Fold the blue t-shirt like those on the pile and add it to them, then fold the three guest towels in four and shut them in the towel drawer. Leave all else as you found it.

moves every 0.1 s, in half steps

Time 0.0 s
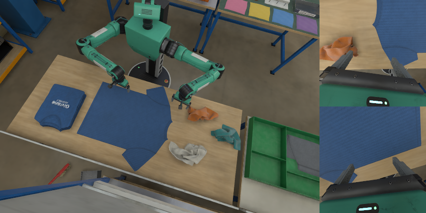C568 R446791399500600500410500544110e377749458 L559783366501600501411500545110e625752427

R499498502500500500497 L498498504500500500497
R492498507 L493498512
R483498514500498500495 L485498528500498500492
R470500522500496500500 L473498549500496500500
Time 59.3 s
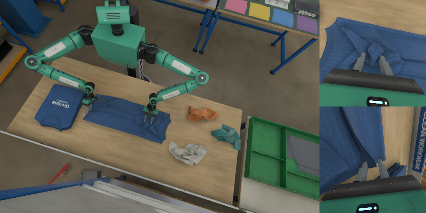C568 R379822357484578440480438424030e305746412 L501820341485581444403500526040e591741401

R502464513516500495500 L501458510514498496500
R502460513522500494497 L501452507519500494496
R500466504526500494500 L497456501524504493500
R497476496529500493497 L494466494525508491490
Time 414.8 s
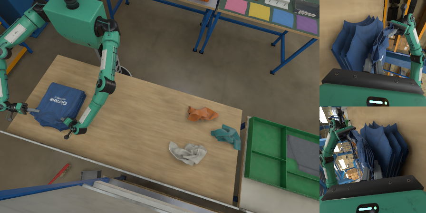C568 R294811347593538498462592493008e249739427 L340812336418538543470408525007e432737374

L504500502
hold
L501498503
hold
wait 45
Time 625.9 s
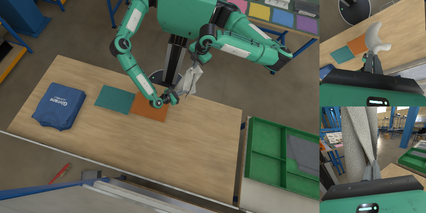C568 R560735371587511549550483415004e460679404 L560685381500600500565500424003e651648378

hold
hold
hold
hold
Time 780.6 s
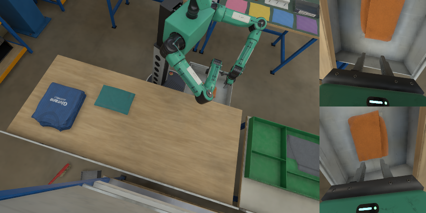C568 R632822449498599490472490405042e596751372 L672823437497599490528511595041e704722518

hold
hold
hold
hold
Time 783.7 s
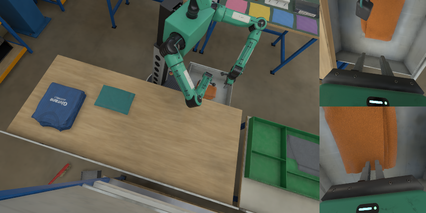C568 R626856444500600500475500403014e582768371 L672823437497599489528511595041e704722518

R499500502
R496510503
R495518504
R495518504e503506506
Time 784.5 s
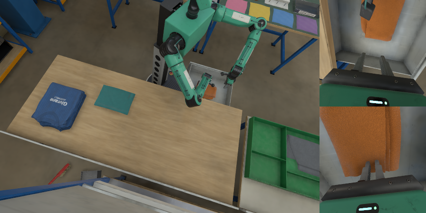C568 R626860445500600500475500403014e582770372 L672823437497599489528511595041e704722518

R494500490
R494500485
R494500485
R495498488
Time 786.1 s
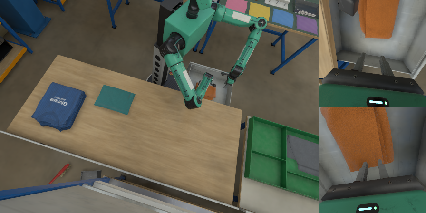C568 R625851439501600500475500403029e580763365 L673822436498599490529510595041e704721517

R516426488500504500505e508460481 L517474464505500498500
R525428484 L526466448505498498500
R529430479499502502505 L529464443505500498500
R530430478 L527466446505500498500
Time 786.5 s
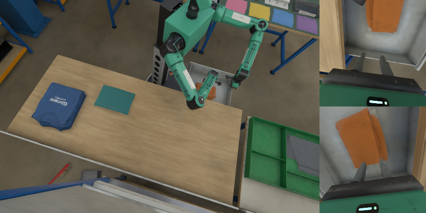C568 R631833435500600500472500404039e581754362 L679815424499600495529505596041e702718510

R530432478500502500500 L525470454505500498500
R531432476 L522472460
R534432475500502500500e508454489 L519472465e488492468
R536432476500502500500e509456491 L517476468501502498500
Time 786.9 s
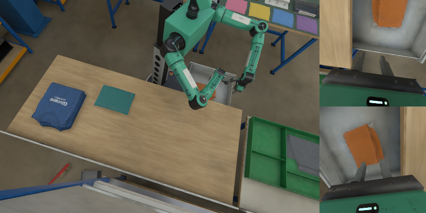C568 R637820430500600500471500404039e582745359 L684810416499600498529503596041e699717502

R534436475500502500503e508460493 L518476471503502499500
R535440473 L514478474
R534446475 L511482479501500498500
R527458480 L508486486
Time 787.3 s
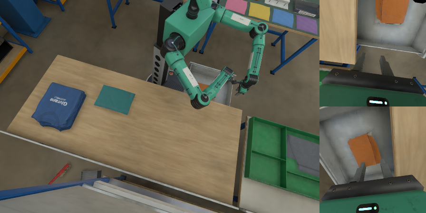C568 R646806423500600500471500404042e584737357 L688806410500600500530501596041e697716498

R518470487 L505488491501500498500
R508482493 L502494496
L500498500500500500500
hold
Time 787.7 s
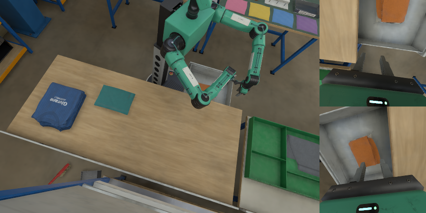C568 R647803422500600500471500404042e584735357 L688805409500600500530500596041e697715496

R499500502
hold
L497498501
B500500499
B499499494
B499497487
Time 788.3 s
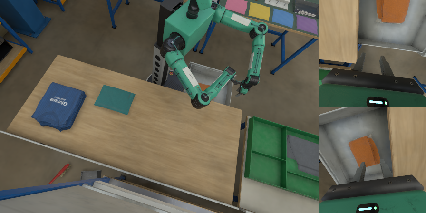C568 R647803422500600500470500405042e583735357 L688805409500600500530500595041e696715495

B498495480
B497494474
B496493467
B496491460
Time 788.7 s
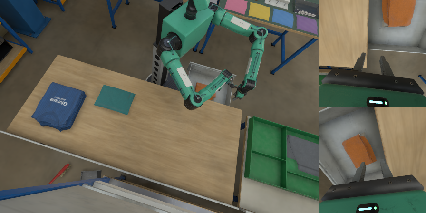C568 R640803415500600500464500407042e569735353 L679805399500600500536500593041e693715483

B495490453
B494489448
B494488443
B493486438
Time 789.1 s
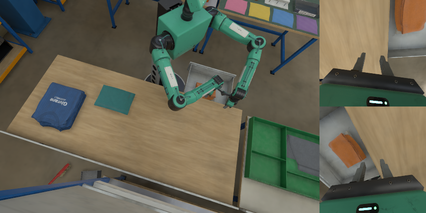C568 R619803399500600500449500414042e541735351 L655805376500600500552500586041e684715459

B492486433
B492485429
B492484426
B491483423
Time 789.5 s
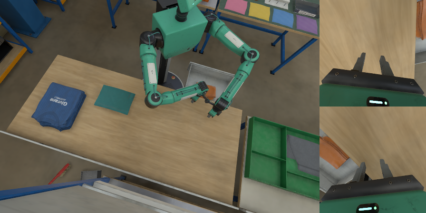C568 R593803386500600500434500425042e503735354 L625805357500600500567500575041e666715430

B491483420
B491483418
B490482417
B490482416
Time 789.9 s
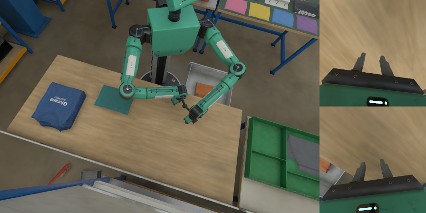C568 R551803376500600500416500446042e461735368 L574805340500600500584500553041e637715401

B490482416
B490482416
B491483418
B491483419
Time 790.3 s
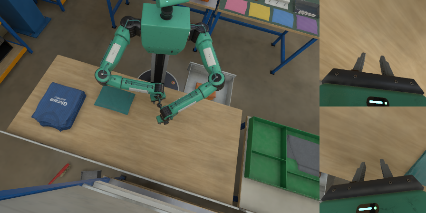C568 R512803378500600500405500469042e422735392 L525805337500600500595500531041e601715380

B491483421
B491484424
B492485427
B492485430
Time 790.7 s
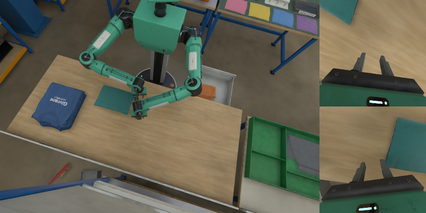C568 R477803388500600500400500492042e393735423 L480805345500600500600500507041e564715369

B493486436
B493487441
B494488445
B495489450
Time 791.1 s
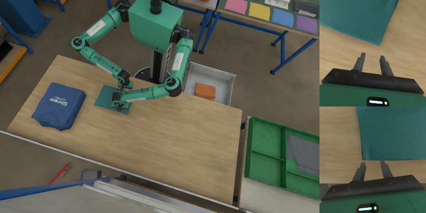C568 R452803401500600500401500511042e376735451 L447805359500600500599500489041e534715367

B495491457
B496492464
B497494470
B497495476
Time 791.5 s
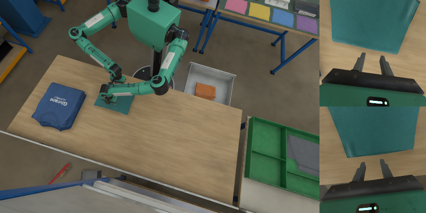C568 R438803412500600500402500522042e368735470 L428805370500600500597500478041e516715369

B498496483
B499498490
hold
hold
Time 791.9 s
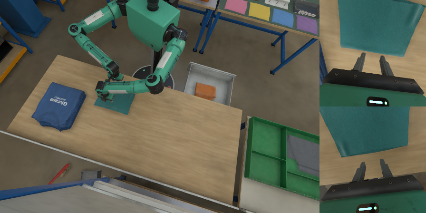C568 R434803416500600500403500526042e366735476 L422805374500600500597500474041e510715370

R501508498 L503508499
R497522496 L503522499
R495538493 L501536498
R495546488 L501546494
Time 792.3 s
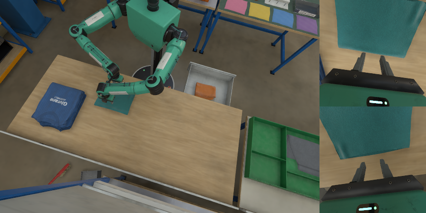C568 R433808414500600500403500526042e367737476 L423809374500600500597500474041e510718370

R494552485 L501554494
R494554485 L501554494e486534509
R493552487 L503552495e484530509
R492550489 L503550495500498500500
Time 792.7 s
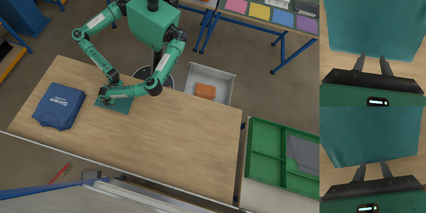C568 R432820411500600500403500526042e370744475 L423822372500600500597500474041e508725371

R496540491 L502542496
R497526494 L502526496
R499512497499498502500 L501510498
hold
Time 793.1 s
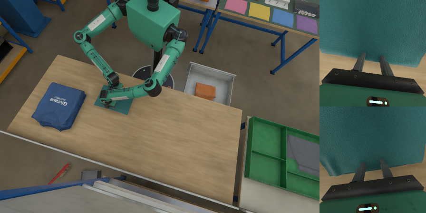C568 R431827409500600500403500525042e372747475 L423828371500600501597500475041e507730372

R502498501500500500500 L501498503
hold
hold
hold
R501498503
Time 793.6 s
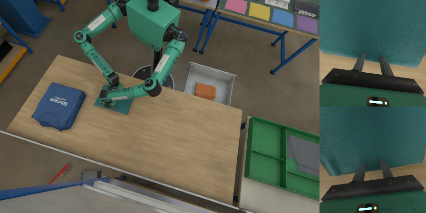C568 R431827409500600500403500525042e372747475 L423828371500600500597500475041e507730372

R500498504
hold
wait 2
L502500501
R502502501 L502502501
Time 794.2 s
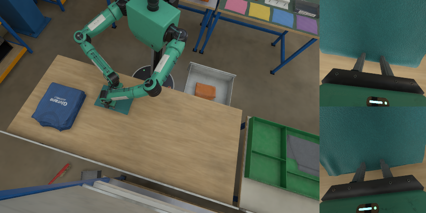C568 R431827409500600500403500525042e371747475 L423829371500600500597500475041e507730372

R502504501 L501504503
R502506501 L501506503
R501504503 L502506501
R501504503 L502504501
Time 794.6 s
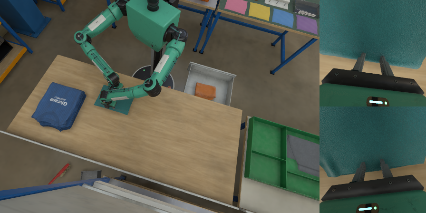C568 R431828409500600500403500525042e372748475 L423830371500600500597500475041e506731372

R500506500 L502504501
L502504501
hold
L501504498
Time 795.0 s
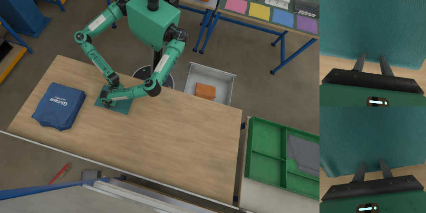C568 R431829409500600500403500525041e372748475 L423830372500600500597500475041e506732373

R501504503
hold
hold
R499502502500500500495 L503502499500500500495
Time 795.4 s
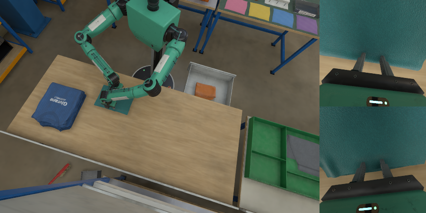C568 R431829409500600500403500525041e372748475 L423831371500600500597500475041e506732373

hold
R502504501 L501502498
L501504498
R501504503500500500494 L503504499497500501494
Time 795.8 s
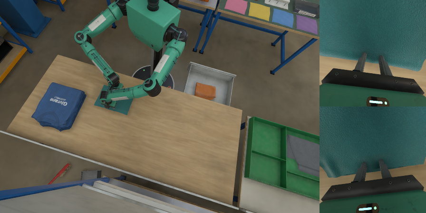C568 R431829409500600500403500525031e372748475 L423831371500600500597500475030e506732373

hold
R501504503500500500495 L503502499500500500495
L501504498
R499504502502500501494 L500504500500500500494
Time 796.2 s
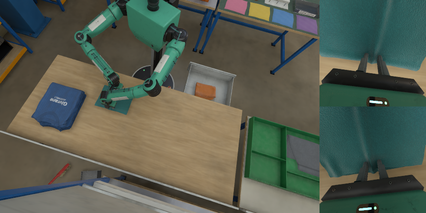C568 R431829409500600500403500525021e372748475 L423831371500600500597500475020e506732373

hold
R501504503500500500494 L502504501500500500495
hold
R501506503500500500494 L502504501500500500494
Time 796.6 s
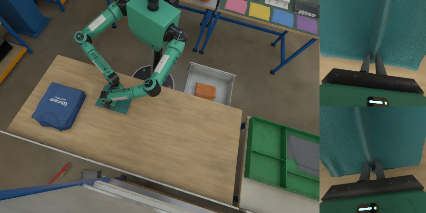C568 R431829409500600500403500525012e372748475 L423831371500600500597500475010e506732373

hold
R501504503502500501494 L502504501500500500495
R501504503502500501494 L502504501500500500495
L500504500
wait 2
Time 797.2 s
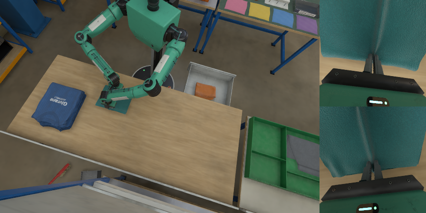C568 R431829409499600500403499525009e372748475 L423831371500600500597500475005e506732373

L502504501500498500490
hold
hold
hold
R498504504
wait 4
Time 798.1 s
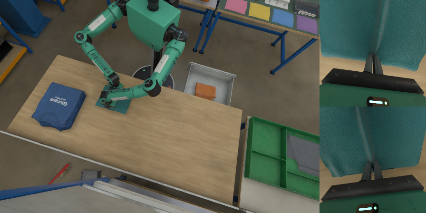C568 R431829409500600500403500525009e372748475 L423831371500600500597501475004e506732373

R501494503 L502496501
R501482503 L502484501
R501468503 L502468501
R501456503 L502456501
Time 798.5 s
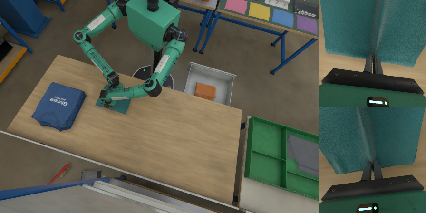C568 R431824409500600500403499525008e371747475 L423827371499600500597501475004e507730372

R501450503 L504450502
R502446501 L502446501
R502446501 L502444501e497468496
R502446501 L502446501
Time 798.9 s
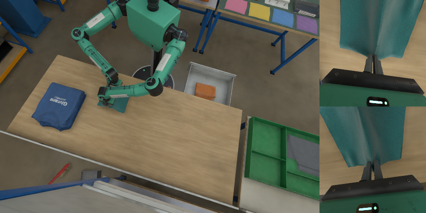C568 R431814409499600500403499525008e369741475 L423817371500600500597501475004e509723370

R501446503e492470498 L501446503
R501446503e496470495 L501446503
R502446501e495470497 L504446502
R501448503 L503446504
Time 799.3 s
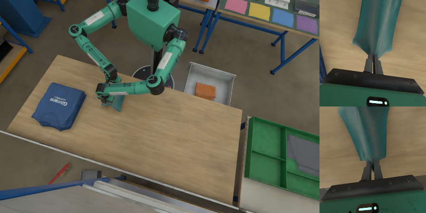C568 R431801409499600500403499525008e368735475 L423804371499600500597501475004e511716369

R503450511501500498500 L505450512
R506452519 L506450519
R509458530500498500500 L511458531
R511466538 L513464539498498499500e502474501
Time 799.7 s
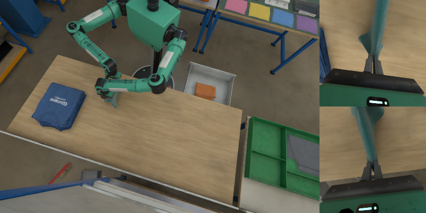C568 R432792413500600500403500524008e366730476 L424795375499600500597501475004e513711368

R511472542500498500500 L515472544e502478501
R511476547 L514474546501498498500e502482501
R515480549 L515480547
R514482551502498501500 L517482548500498500500
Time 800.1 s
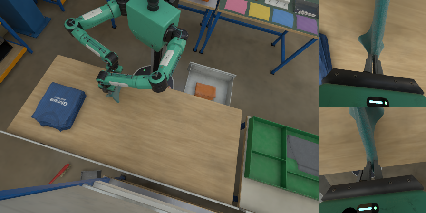C568 R435787424500600500403500523008e363728480 L427789386500600500597500477004e515706368

R514484551 L516484550500498500500
R514486551 L516486550
R514488551 L515488552e495486504
R514490551501498498500e488494518 L515490552500498500500
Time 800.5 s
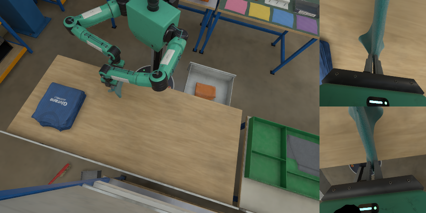C568 R437784433500600500403500523008e360727484 L430787395500600500597500478004e515703369

R512492550 L516492550
R512494545 L516494543
R512498536502498501500 L513496534
R509498525 L509498525
